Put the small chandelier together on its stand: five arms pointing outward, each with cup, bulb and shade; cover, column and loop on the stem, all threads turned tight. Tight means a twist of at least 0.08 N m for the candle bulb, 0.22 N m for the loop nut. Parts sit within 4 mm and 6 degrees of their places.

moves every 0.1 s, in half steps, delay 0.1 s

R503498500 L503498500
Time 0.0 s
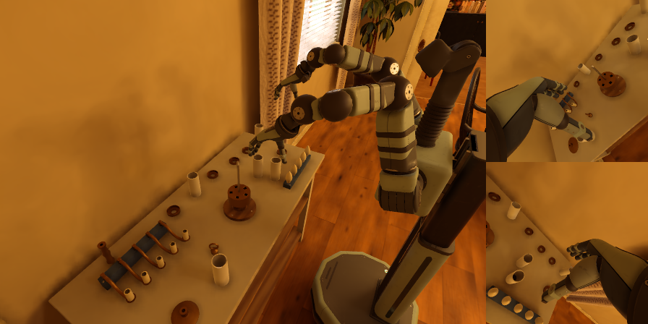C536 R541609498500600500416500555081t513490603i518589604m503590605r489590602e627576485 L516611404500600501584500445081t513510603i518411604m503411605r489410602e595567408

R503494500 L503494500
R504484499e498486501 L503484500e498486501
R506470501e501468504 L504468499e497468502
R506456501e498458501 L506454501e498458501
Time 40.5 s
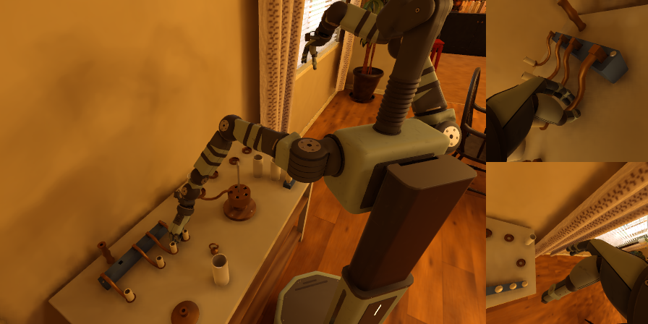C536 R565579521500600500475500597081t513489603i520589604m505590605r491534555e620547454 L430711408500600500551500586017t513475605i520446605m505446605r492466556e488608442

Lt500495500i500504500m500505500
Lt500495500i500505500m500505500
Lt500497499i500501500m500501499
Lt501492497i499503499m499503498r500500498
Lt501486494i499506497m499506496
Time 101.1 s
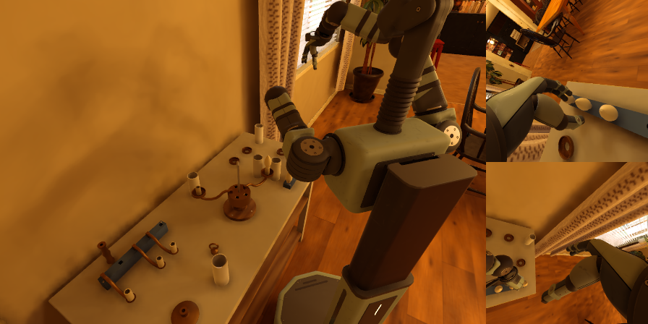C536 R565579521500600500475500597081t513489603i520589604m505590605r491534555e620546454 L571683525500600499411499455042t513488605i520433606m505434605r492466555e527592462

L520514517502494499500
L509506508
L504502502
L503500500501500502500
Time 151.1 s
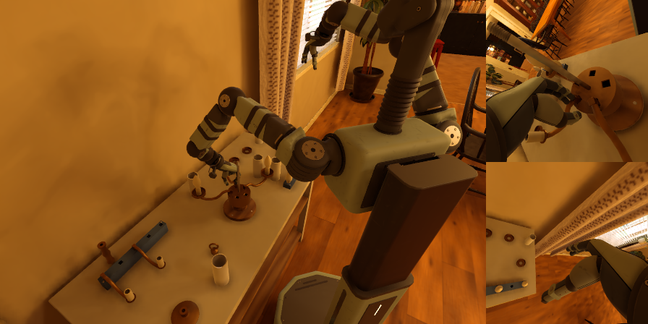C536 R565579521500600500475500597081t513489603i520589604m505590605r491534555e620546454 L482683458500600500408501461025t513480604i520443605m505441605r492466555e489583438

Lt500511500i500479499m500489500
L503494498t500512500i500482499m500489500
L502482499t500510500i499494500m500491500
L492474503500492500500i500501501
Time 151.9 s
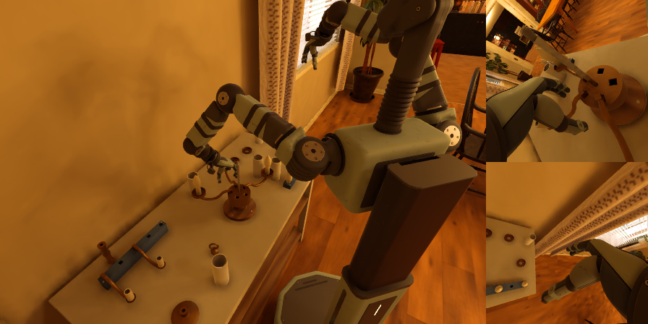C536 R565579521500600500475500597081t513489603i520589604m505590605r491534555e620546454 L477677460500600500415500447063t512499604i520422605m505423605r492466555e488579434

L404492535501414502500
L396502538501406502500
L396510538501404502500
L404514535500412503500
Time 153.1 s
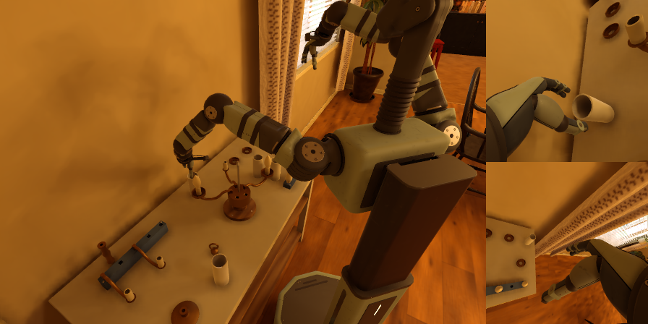C536 R565579521500600500475500597081t513489603i520589604m505590605r491534555e620546454 L436680475500600500524500403064t512499604i520422605m505423605r492466555e480583425

hold
hold
hold
L506506501
L507518502
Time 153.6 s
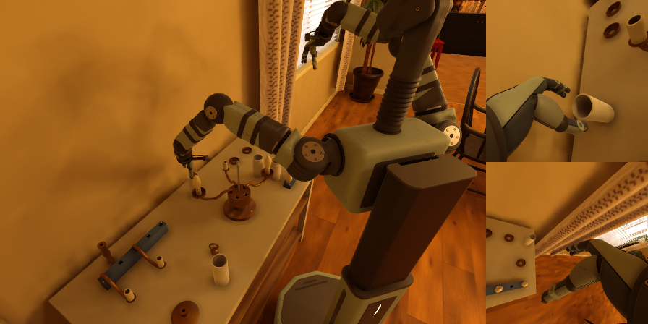C536 R565579521500600500475500597081t513489603i520589604m505590605r491534555e620546454 L436680475500600500525500403064t512499604i520422605m505423605r492466555e480583425

L505534504
L504544505
L504538502
L504522499
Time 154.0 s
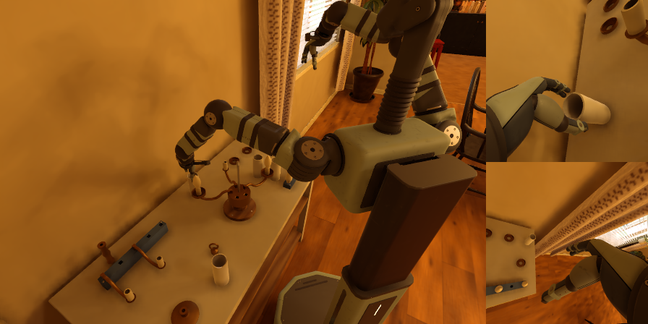C536 R565579521500600500475500597081t513489603i520589604m505590605r491534555e620546454 L436688477500600500525500403064t512499604i520422605m505423605r492466555e479588427

L504508499
hold
hold
hold
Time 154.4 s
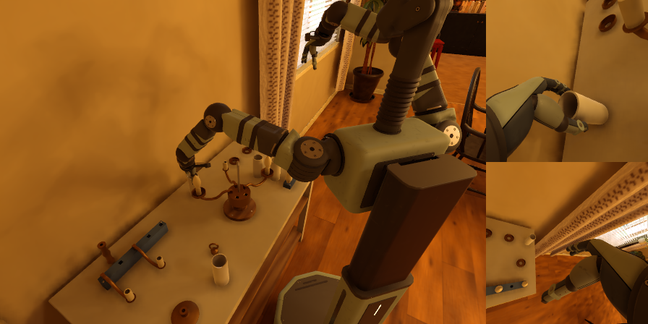C536 R565579521500600500475500597081t513489603i520589604m505590605r491534555e620546454 L436690477500600500525500403064t512499604i520422605m505423605r492466555e479591427

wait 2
Lt500498500i500501500m500502500
Lt500494500i500505500m500505500
Lt500491500i500508500m500508500
Lt500490500i500510500m500510500
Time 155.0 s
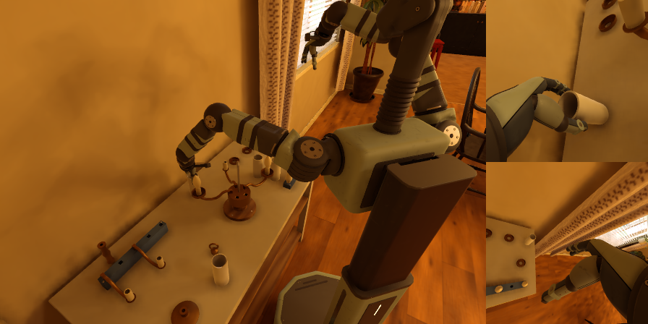C536 R565579521500600500475500597081t513489603i520589604m505590605r491534555e620546454 L436690477500600500525500403060t513497604i520424605m505425605r492466555e479591427

Lt500501500i500504500m500505500
Lt500503500m500501500
Lt500494500i500501500m500501500
Lt501487499i499504499m500504499r500500498
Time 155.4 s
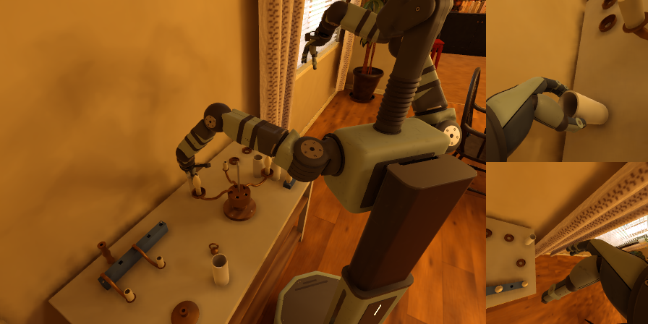C536 R565579521500600500475500597081t513489603i520589604m505590605r491534555e620546454 L436690477500600500525500403050t512494605i520431606m505432605r492466555e479591427

L503496498t501483498i499506499m500506498
L502488499t501486498i499507499m500507498r500500498
L504474502t501485498i500509499m500509498r500500498
L512458513500502500500r500500498
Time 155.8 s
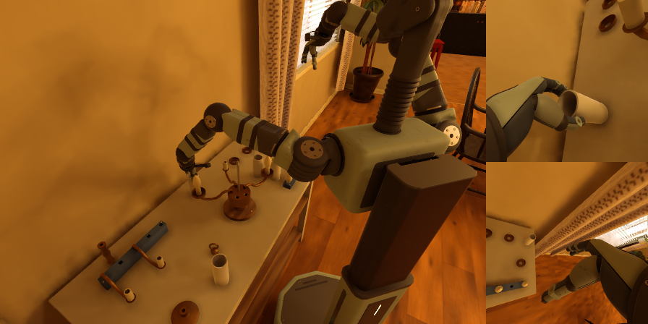C536 R565579521500600500475500597081t513489603i520589604m505590605r491534555e620546454 L436690477500600500525500403046t513490604i520431605m505432605r492466553e479591427

L522444526r500500498
L531430542500504500500r500500498
L541422559500506500500
L549420573500506500500r500500498
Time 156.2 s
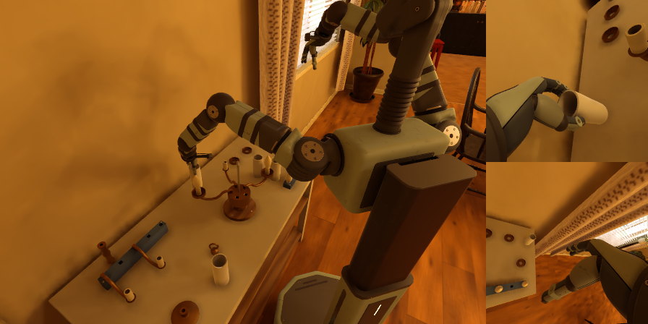C536 R565579521500600500475500597081t513489603i520589604m505590605r491534555e620546454 L440679482500600500523500403045t513490604i520432605m505433605r492466551e483582429

L555420581500506500500
L560422580500506500500
L565420574500508500500r500499498
L574422559500508500500
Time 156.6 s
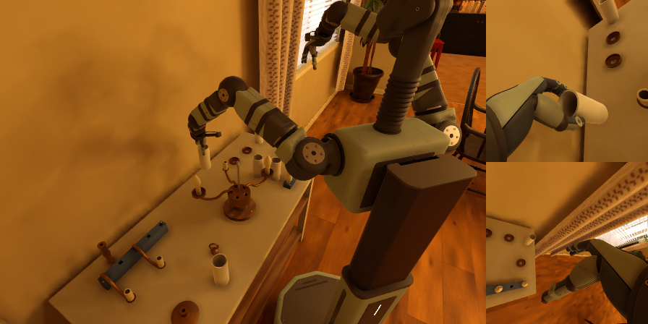C536 R565579521500600500475500597081t513489603i520589604m505590605r491534555e620546454 L451663499500600500519500402045t513490604i520432605m505433605r492466549e492572434

L579422543500506500500
L590420527503506500500
L598420514502508499500r500499500
L602422506500508500500
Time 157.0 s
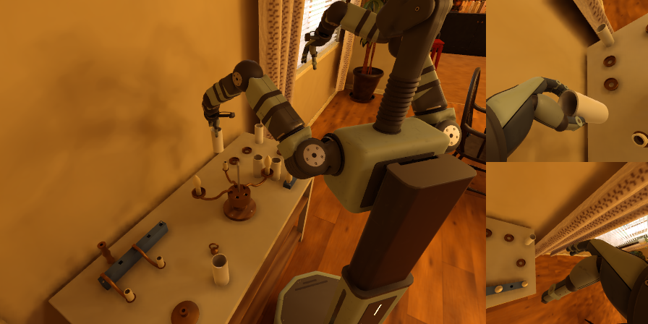C536 R565579521500600500475500597081t513489603i520589604m505590605r491534555e620546454 L467647509500600500514500401045t513490604i520432605m505433605r492465547e504561436

L600426503500506500500
L587436503500506500500
L571446502500506500500
L550460500
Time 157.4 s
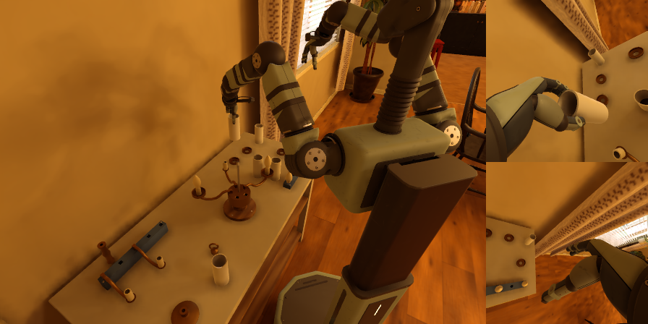C536 R565579521500600500475500597081t513489603i520589604m505590605r491534555e620546454 L487632510500600500509500400045t513490604i521432605m505433605r492464547e518549432

L533474500
L517486500
L506494498500502500500
L503498498
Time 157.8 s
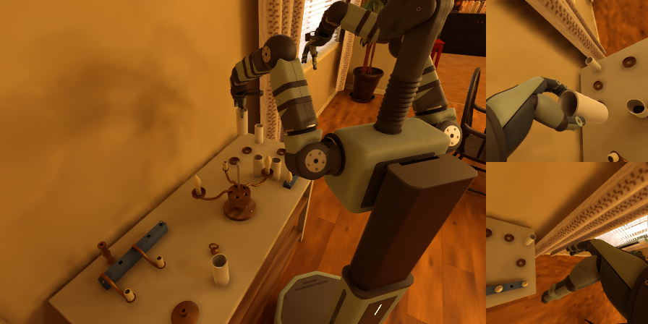C536 R565579521500600500475500597081t513489603i520589604m505590605r491534555e620546454 L495626510500600500507500400045t513490604i521432605m505433605r492464547e523545429

hold
hold
hold
B499501505
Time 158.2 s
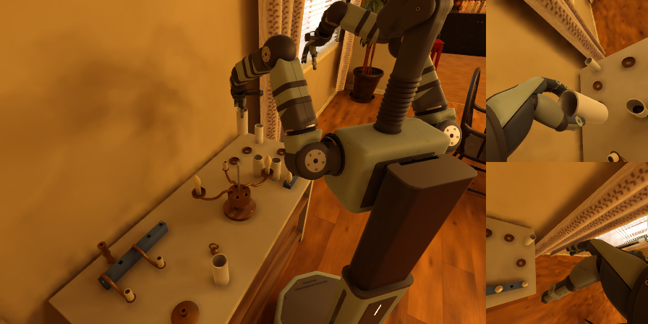C536 R565579521500600500475500597081t513489603i520589604m505590605r491534555e620546454 L495626510500600500506500400045t513490604i521432605m505433605r492464547e523545429

B496505518
B492510536
B489514551
B487516560
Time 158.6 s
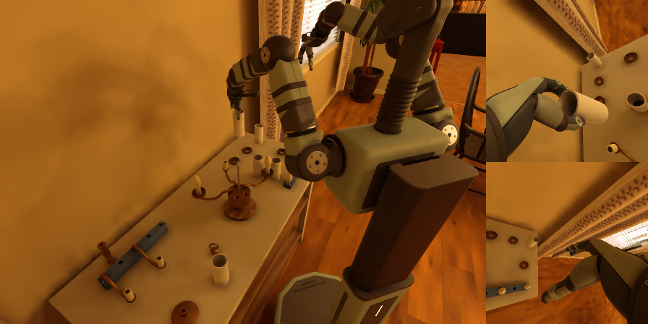C536 R558580519500600500470500595081t513489603i520589604m505590605r491534555e615546453 L488626504499600500512500401045t513490604i521432605m505433605r492464547e519545423

B486516561
B487514554
B491511541
B495506522
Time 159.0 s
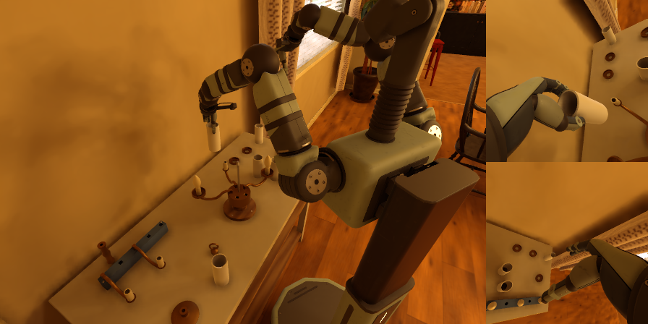C536 R529579500501600500454500589081t513489603i520589604m505590605r491534555e599546448 L463626474500600500529500404045t513490604i521432605m505433605r492464547e509545402

B498503511
B498505518
B495511537
B492517553
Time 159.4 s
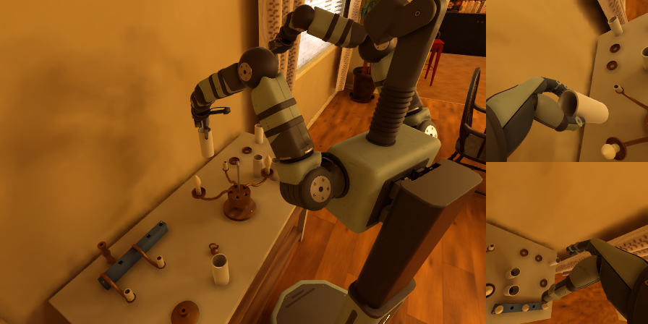C536 R522580496500600500449500586081t513489603i520589604m505590605r491534555e593546446 L458626466499600500534500406045t513490604i521432605m505433605r492464547e507545395

B491520561
B491520560
B492517552
B494512538
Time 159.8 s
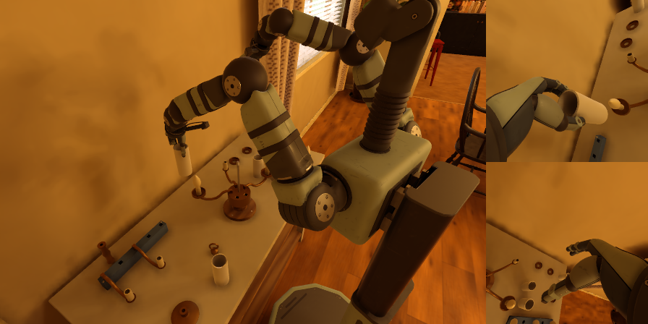C536 R497579473501600501435500576081t513489603i520589604m505590605r491534555e577546438 L438626433500600500550500413045t513490604i521432605m505433605r492464547e500545373

B497506520
hold
hold
hold
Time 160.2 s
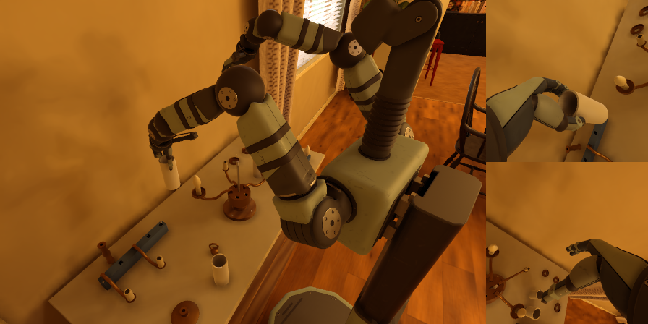C536 R489579464500600500430500571081t513489603i520589604m505590605r491534555e570546434 L434626420500600500556500417045t513490604i521432605m505433605r492464547e498545364

hold
Lt500485498i499508500m500508499
hold
hold
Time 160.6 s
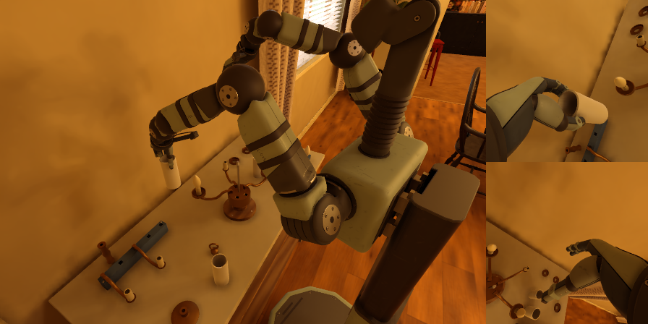C536 R488579464500600500430500571081t513489603i520589604m505590605r491534555e570546434 L433626420500600500556500417045t513490604i520432605m505433605r492464547e498545364

hold
hold
hold
L508500507
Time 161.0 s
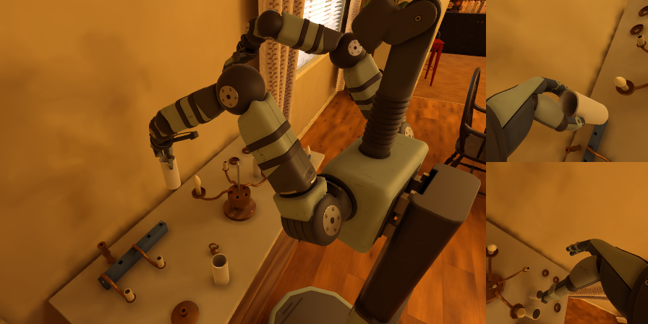C536 R489579465500600500430500571081t513489603i520589604m505590605r491534555e570546434 L433626420500600500556500417045t512490604i520432606m506433605r492464547e498545364

L516504518500502500500
L526508538500504500500
L533512555500504500500
L543518571500506500500
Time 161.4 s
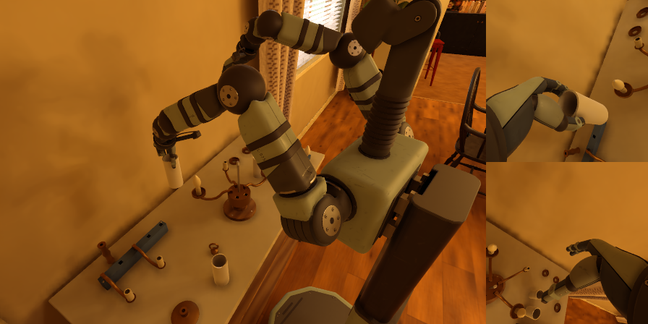C536 R488579464500600500430500571081t513489603i520589604m505590605r491534555e570546434 L436627424500600500554500416045t512490604i520432606m506433605r492464547e499546366

L549520579499508498500
L547518573
L540516560500506500500
L528510541
